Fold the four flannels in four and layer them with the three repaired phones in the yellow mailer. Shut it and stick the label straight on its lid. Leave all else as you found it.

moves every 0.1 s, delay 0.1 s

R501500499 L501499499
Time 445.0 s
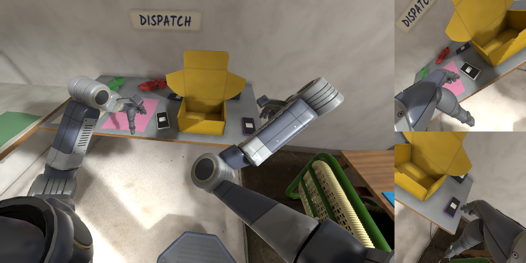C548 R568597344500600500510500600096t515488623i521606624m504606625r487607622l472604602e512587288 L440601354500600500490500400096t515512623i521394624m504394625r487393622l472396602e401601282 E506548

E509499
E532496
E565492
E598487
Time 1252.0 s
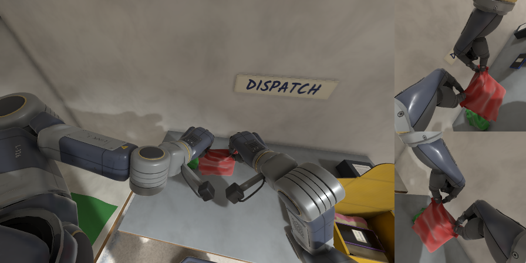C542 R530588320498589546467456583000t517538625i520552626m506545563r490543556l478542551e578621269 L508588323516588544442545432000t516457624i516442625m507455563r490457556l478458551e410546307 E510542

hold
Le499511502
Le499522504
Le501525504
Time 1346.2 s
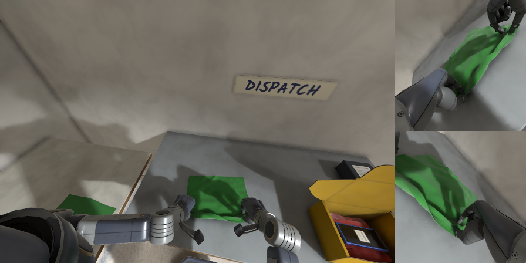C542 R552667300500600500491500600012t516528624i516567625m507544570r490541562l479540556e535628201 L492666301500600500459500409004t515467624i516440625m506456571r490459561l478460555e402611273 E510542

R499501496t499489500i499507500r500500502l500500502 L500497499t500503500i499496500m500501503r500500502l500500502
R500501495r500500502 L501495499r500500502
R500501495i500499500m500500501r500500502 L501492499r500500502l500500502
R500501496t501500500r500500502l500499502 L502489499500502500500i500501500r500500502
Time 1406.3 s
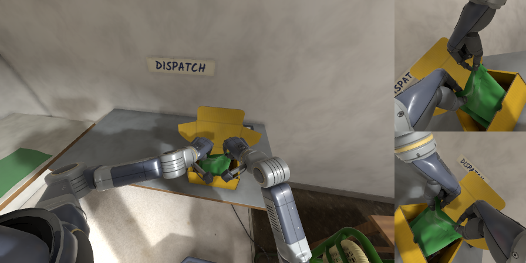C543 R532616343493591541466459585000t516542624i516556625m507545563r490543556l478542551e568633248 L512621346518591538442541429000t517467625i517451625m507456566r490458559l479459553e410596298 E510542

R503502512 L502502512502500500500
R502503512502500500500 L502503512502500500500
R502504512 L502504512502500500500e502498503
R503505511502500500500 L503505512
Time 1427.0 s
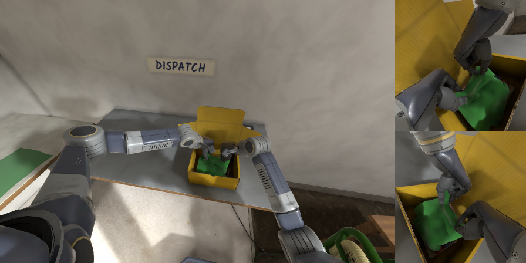C543 R534643354489599495464501593000t516542624i516557625m507545563r490543556l478542551e573624266 L515643361508599493438500422000t516467625i517451625m507456566r490458559l479459553e423574314 E510542

R500500495494499501500 L500499495494501502500
R499499496494499501500 L499499496494501502500
R499499496494500501500 L499499496494500501500
R499500496495500500500 L500499496495500500500
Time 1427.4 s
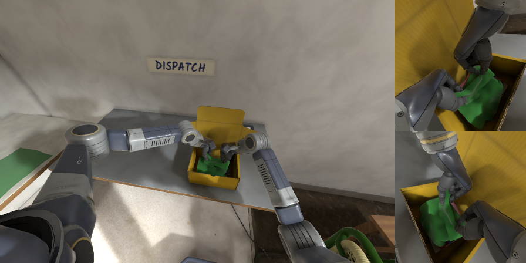C543 R534643352487598485463510593000t516542624i516557625m507545563r490543556l478542551e574622269 L514643359506598482437490423000t516467625i517451625m507456566r490458559l479459553e425573315 E510542

R500500496496500500500 L500499496496501501500
R500499496496500501500 L500500496496501501500
R500499497497500501500 L499500497497500501500
R500500497498499500500 L499499498498500500500
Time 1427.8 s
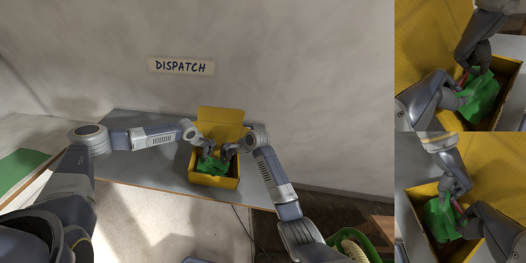C543 R533643351486597479463515592000t516542624i516557625m507545563r490543556l478542551e574621271 L514643357505597477437485424000t516467625i517451625m507456566r490458559l479459553e426574315 E510542

R500500498498499500500 L500499498498500500500
R500499498
hold
hold
hold
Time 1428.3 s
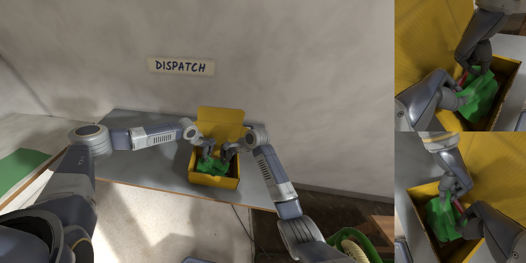C543 R534643350487596477462516591000t516542624i516557625m507545563r490543556l478542551e574621271 L514643357505597475437483424000t516467625i517451625m507456566r490458559l479459553e426574315 E510542

R500501499 L500500499
R500502499501500500500 L500502499501500500500
R500503499 L500504499
R500504500501500500500 L500504500501500500500
R500505500501500500500 L500504500502500500500
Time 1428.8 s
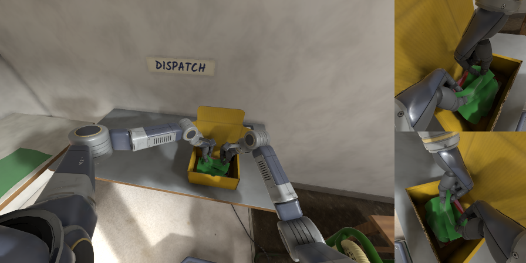C543 R533644350486597478462516591000t516542624i516557625m507545563r490543556l478542551e574621270 L514644357505597476437484424000t516467625i517451625m507456566r490458559l479459553e426574315 E510542

R500506499502500499500 L500505500e501500500
R500506499 L500505501502500500500
R500506499502500500500 L500505501502500500500
R500505500503500500500 L500505501502500499500
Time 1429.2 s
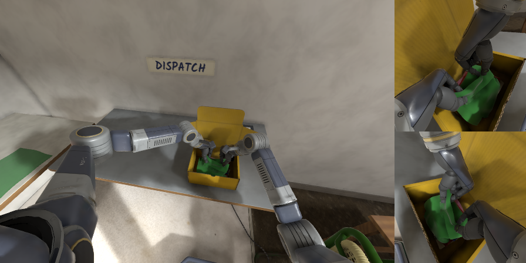C543 R533647350487597480463514592000t516542624i516557625m507545563r490543556l478542551e573623268 L514647358505598478437486424000t516467625i517451625m507456566r490458559l479459553e426575315 E510542

R501505500503500500500 L501504501503500499500
R500505499503500499500 L500504500504500499500
R500505499503500499500 L500505500504500499500
R500505499504500500500 L500505500503500500500
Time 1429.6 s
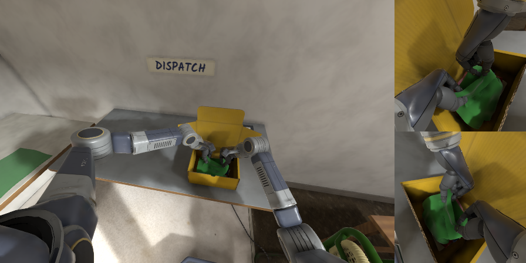C543 R534649351488598484463511592000t516542624i516557625m507545563r490543556l478542551e573624266 L515649359506598482436490424000t516467625i517451625m507456566r490458559l479459553e426576315 E510542

R500506499504500500500 L500505499503500500500
R500506498504500499500 L500505498504500499500
R500505498503500499500 L500505499504500499500
R500504498503500499500 L500504499503500500500
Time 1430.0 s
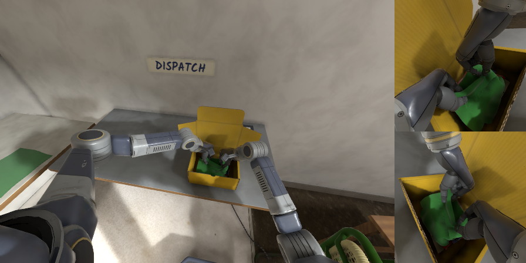C543 R534652351489599490463505593000t516542624i516557625m507545563r490543556l478542551e572626262 L515652359507599488436495423000t516467625i517451625m507456566r490458559l479459553e425578314 E510542

R500503499 L500503498502500500500
R500502499501500500500
Lt500488497i502509497m500500499
Lt500487496i502510496r500500499l500500499
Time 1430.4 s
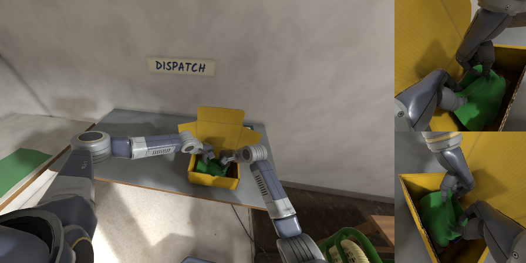C543 R534653351489599492463503593000t516542624i516557625m507545563r490543556l478542551e572627261 L515653359507599490436497423000t516467625i517451625m507456566r490458559l479459553e425579314 E510542

Lt500485496i502511496m500500498r499499498l500499499
Lt500484496i502513495m500499498
L500500499t500488497i501510496m500499498l500499499
R500500498501500500500 L500501498502500500500t499490497i500509497m500500499
R500500497503500500500 L500501497503500499500m500501501r500500501l500501500e499499500
